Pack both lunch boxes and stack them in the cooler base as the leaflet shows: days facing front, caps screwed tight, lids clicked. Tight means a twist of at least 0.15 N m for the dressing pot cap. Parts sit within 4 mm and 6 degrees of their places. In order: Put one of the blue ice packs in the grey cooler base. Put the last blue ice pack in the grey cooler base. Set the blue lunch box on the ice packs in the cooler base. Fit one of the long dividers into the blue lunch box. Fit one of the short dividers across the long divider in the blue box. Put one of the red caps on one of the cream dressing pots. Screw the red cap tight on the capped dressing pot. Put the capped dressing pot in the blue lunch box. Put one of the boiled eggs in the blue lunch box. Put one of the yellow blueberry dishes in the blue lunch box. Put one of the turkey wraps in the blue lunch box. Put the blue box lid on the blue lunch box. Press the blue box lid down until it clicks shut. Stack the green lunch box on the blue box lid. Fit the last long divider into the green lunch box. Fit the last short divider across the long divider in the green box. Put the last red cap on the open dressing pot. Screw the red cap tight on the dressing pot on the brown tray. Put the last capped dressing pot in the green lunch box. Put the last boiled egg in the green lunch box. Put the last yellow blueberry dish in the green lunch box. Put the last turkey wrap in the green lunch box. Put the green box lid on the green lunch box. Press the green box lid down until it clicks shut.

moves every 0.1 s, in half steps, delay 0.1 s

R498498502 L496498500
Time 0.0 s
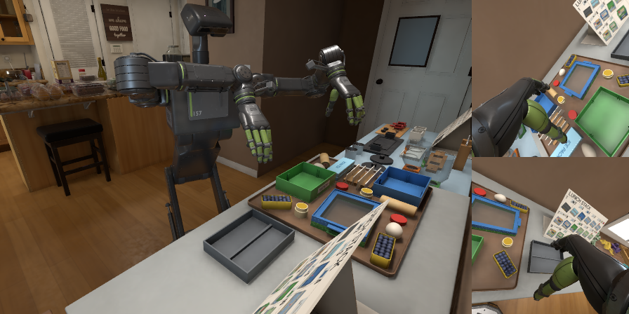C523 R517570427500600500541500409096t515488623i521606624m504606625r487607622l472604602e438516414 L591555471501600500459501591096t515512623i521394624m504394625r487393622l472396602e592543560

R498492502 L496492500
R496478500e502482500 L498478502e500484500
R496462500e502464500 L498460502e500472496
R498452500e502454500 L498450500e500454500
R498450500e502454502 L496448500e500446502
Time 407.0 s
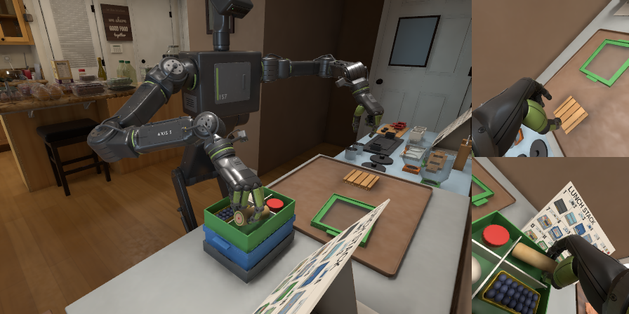C523 R506590373499597478573486433028t515525624i523568625m506568625r490543556l478542551e414559415 L620571480496600504442494581029t515484624i515423625m506456574r490460566l478461560e606522574

R498514502
hold
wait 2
R498498500t500506499i500497499m500496499
Rt501500500i500499500m500499500
Rt500498500i500502500m500502500
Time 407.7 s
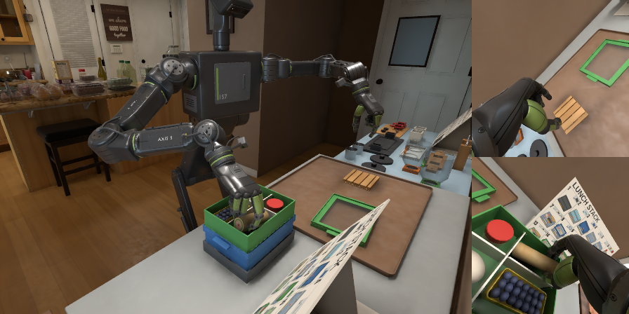C523 R506593373499597478573485433028t515525624i523568625m506568625r490543556l478542551e414561416 L620571480496600504442494581029t515484624i515423625m506456574r490460566l478461560e606522574

Rt500496500i500505500m500504500
Rt500496500i500505500m500505500
hold
R498498502t500496500
Rt500495500m500501500
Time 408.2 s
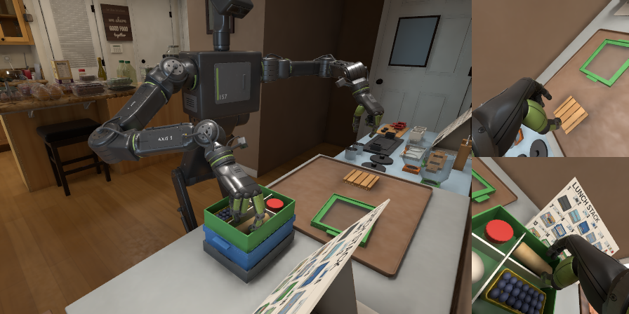C523 R506593373499597478573485433036t515523624i523573625m506573625r490543556l478542551e414561416 L620571480496600504442494581029t515484624i515423625m506456574r490460566l478461560e606522574

hold
Rt500494501
hold
R498498502t500494501m500501500
Rt500494500
R496498502t500493500
R496494502m500502500
R496488502
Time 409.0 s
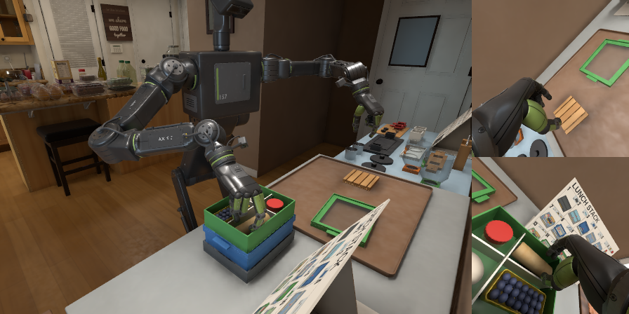C523 R506593372499597478573485433037t515521623i523574625m506574625r490543556l478542551e414561416 L620571480496600504442494581029t515484624i515423625m506456574r490460566l478461560e606522574

R496474504t500493501m499500500
R496456504t500494501m500499500
R498452500t500500501r500499502l500499501
R500458500t500503500i500501500m501500500r500498504l500499504
R500474500t500504500r501497505l500499503
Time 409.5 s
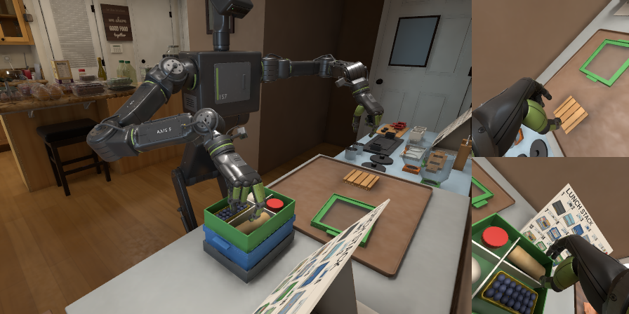C523 R505585373499597477573485434044t515515625i523574625m506574625r490543556l478541551e414558414 L619571480496600504442494581029t515484624i515423625m506456574r490460566l478461560e606522574

R500486500m500501500r500499506l501499505
hold
Rr500500504l500500503
Rl500500502
Rt500499500i500502500m500499500
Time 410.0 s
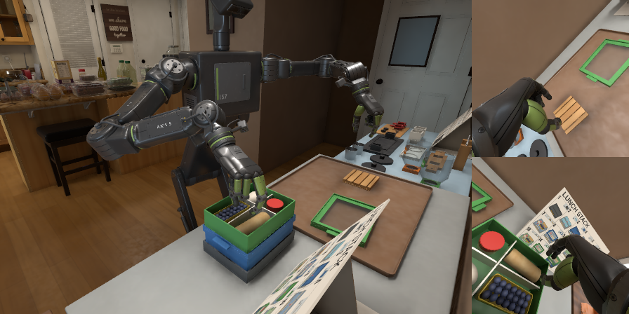C523 R506581373499597478573485433042t515518625i523575625m506575625r490540565l478540558e415557414 L619571480496600504442494581029t515484624i515423625m506456574r490460566l478461560e606522574

Rt500493501i499510502m499491497
Rt500482501i496517501m499476479
Rt500475499i495524499m500470459r500500501
Rt500478497i494520497m500480459l501500501
Rt500486497i495513497m501493476
Rm501498491
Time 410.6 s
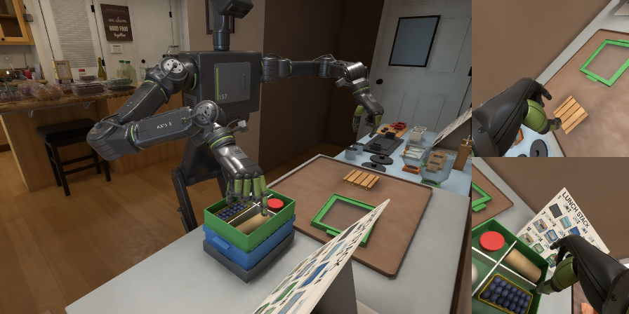C523 R506581373499597478573485433063t515494624i518601625m505544586r490540566l478540559e415557414 L620571480496600504442494581029t515484624i515423625m506456574r490460566l478461560e606522574

Rm500500495l500499501
Rm500501496
hold
hold
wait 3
R520488501504500500500t500508502i500496502e522496487 L492512486498496500500t500504500i500495500
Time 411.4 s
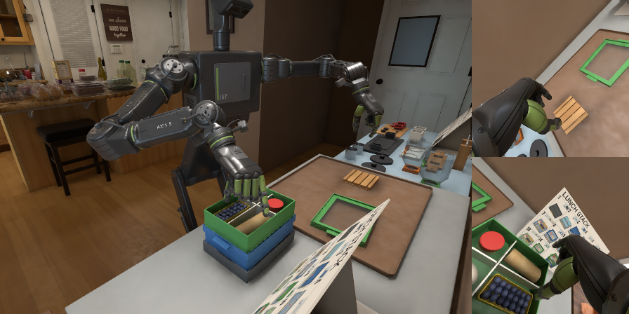C523 R506581373499597478573485433072t515488623i515606624m506544575r490540566l479539560e415557414 L620571480496600504442494581029t515484624i515423625m506456574r490460566l478461560e606522574

R544476499506498498500t500518502i500488502 L487530468496494502500t500509500i500490500
R570470498510496496500i500488501 L483546452494490504500
R588470501512496494500t500512500i500491500 L480556441494486504500
R598478505514496494500t500503500i500496499 L476560437492486504500
R600492511514496494500t500502500i500503500 L476560437490486504500
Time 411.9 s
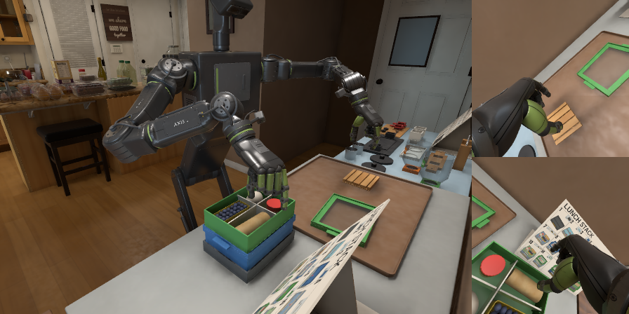C523 R520576373502599485574489434047t515506625i515591626m506544575r490540566l479539560e430557409 L616581470493600500436495577042t515492624i515414626m506456574r490460566l478461560e609525565

R595508521514496494500t500507500i500497500m500500499r500500499l500501499 L476562437490486504500
R593520527514496494500t500501500i500498500m500500499r499500500 L474562437490486504500
R587534533514496494500i500499499m500499500r499500500 L474560437492486504500e502532428
R583542538514496492500i500498500m500500501r500500501 L476558437492486502500e498532430
R575552540512496492500i500497500l500499501 L478550445492488502500
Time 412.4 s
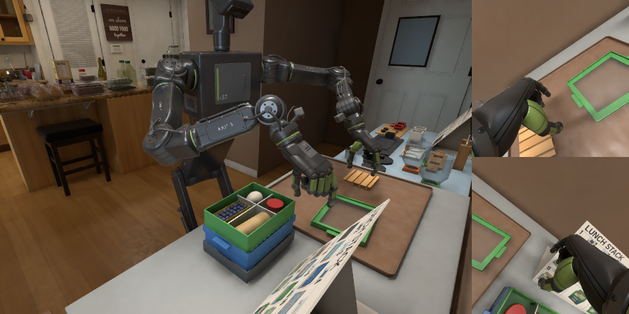C523 R547580379506600500577495436043t515509625i515590626m506544574r490540566l478540559e455559409 L610599451489599491426498568042t515492624i515414625m506456574r490460566l478461560e612533546

R569560542510498494500t500502500i500498500l500499500 L481542457492490502500
R561566544510498496500t500508500i500494500m500500498r500500498l501500499 L487526472494492500500
R553572540510498496500t500501500i500499500m500500499r500500499l501500500 L490514484
R537570529506498496500t500506500i500493500m500500498r500500498l501500499 L496504494
R519560519504498496500t500495500i500502500m500500501r500500501l500500501 L496500498
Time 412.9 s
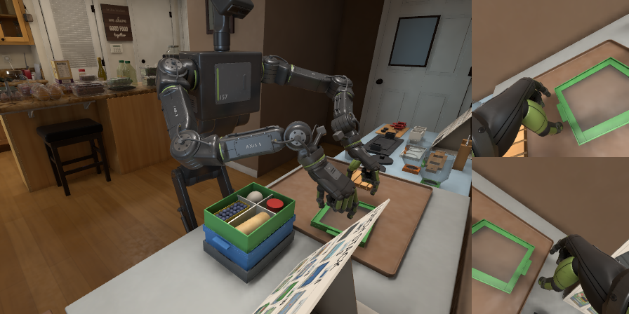C523 R567598390510599512578500438037t515512625i515584626m506544573r490540565l479539559e469566417 L607609440489598485421501561042t515492624i515414625m506456574r490460566l478461560e610540535

R506542508
R500526504
R498512500
hold
hold
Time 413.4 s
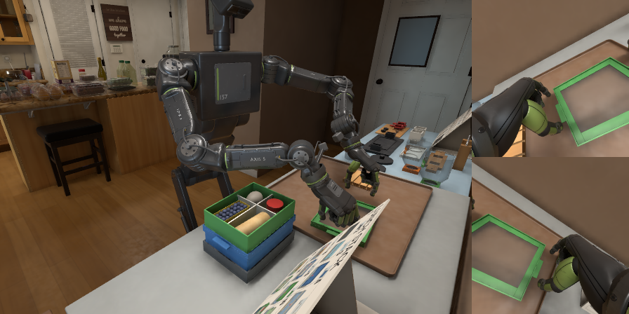C523 R570609393511598514579500439042t515508625i515586626m506544574r490540566l479539560e471570421 L607609440489598485421501561042t515492624i515414625m506456574r490460566l478461560e610541534

hold
hold
hold
R496496500
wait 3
R498516504 L496514504500498500500
R500536506 L494532506
R502546508 L494542502502498500500
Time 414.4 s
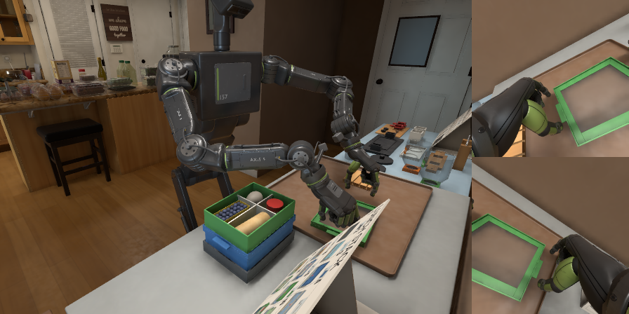C523 R570610393511598513579500439042t515508625i515586626m506544574r490540566l479539560e471570421 L607610440489598485421501561042t515492624i515414625m506456574r490460566l478461560e610541534

R502544508e508508510 L494540500
R502532506e506504506 L494528498
R500518504 L496514500
L496506500
L496500500
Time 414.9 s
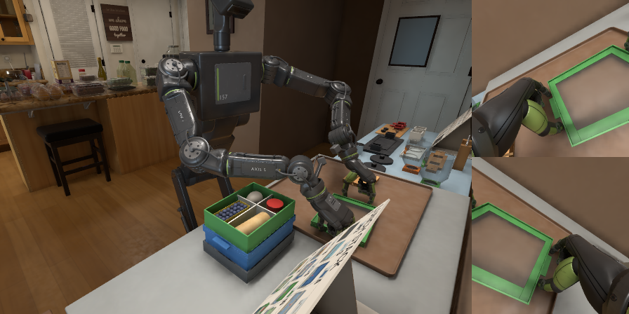C523 R571621394511598514579500439042t515508625i515586626m506544574r490540566l479539560e472573424 L606620440489598486420500560042t515492624i515414625m506456574r490460566l478461560e608546532

R496498500
hold
hold
hold
R502496508t500504500i500497500 L492496494t500494500i500504500
R508496514 L488498488
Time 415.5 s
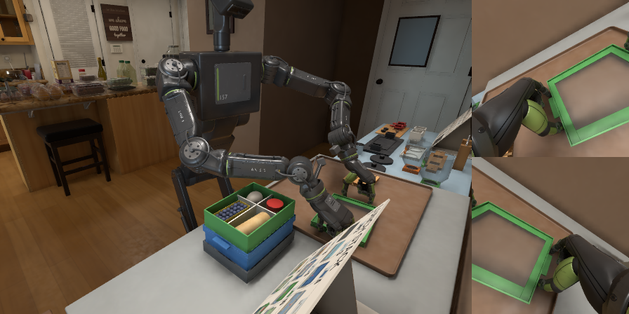C523 R571621395511598514579500438042t515508625i515586626m506544574r490540566l479539560e472573424 L606620440489598486420500560042t515492624i515414625m506456574r490460566l478461560e608546532

Ri500497500 L490498492i500505500
R502496506t502503500i501497500 L492494496t502496500i501505500
R502486506i501496500 L492486498t503494500i502507500r500500499e502490494
R502474506t502503500 L492474498t504482498i503519498m500500497r500500497l501499498
R498452504i501496500 L492452496t504470494i504530494
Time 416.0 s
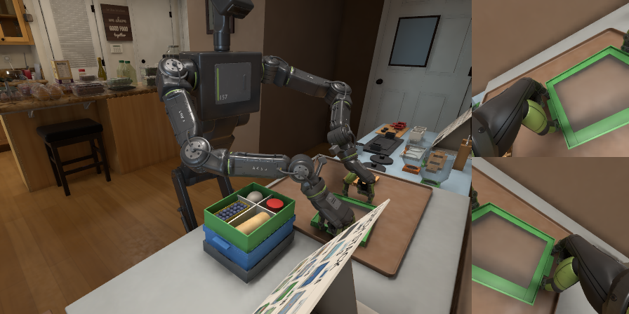C523 R572619396510599513579500438039t512510624i514584626m506544574r490540566l479539560e473573424 L605619439489598486420500560033t513486624i514419625m506456574r490460566l479461560e608546531

R494432504t503503500i501495500 L488430494t504475495i503524495m500500497r500500497l501500497
R486416502500500500500t503504500 L478416491t504480497i503519497m500500497r500500497l500500498
R476410497t502505500i501495500 L470410487t504486498i502514498m500500497r500500497l500500498e506462488
R466410493t503518498i503482498m500500497r500500497l500500498 L460410483t504490499i502510499m500500497r500500497l500500498e505460480
R458414491t504529494i504471494l501500497 L453414481500504500500t504493499i501507499m500500497r500500497l501499498
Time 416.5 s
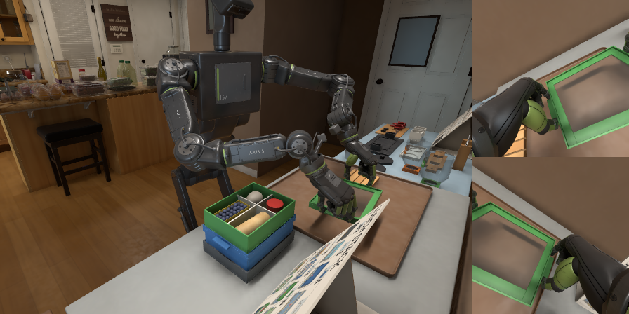C523 R567600394510599513578500438034t513513624i514581625m506544574r490540566l479539560e470569419 L601600437489598485420500560028t512483624i515423625m506456569r490460561l479460556e610538531

R450418491502500500500t504524495i504476495m500500497r500500497 L445418478t504495500i501505500m500500497l500499498
R446420488t503519496i503480496m500500497r500500497l501501497 L439420476t503496500i501504500m500499498r500499499
R438430486500500498500t503513498i502485498m500500497r500500497 L433428474498504500500t503497500i501503500m500500501r500498500
R430440484500502498500t503509499i502489499m500500497r500500497l500500498 L425438472t503497500i501503500m500500503r500499502l500500502e486474444
R421454480t503507499i502492499m500500497r500500497l500500498 L417454470500504500500t503498500i500502500m500501504r500500503l500501502e482478437
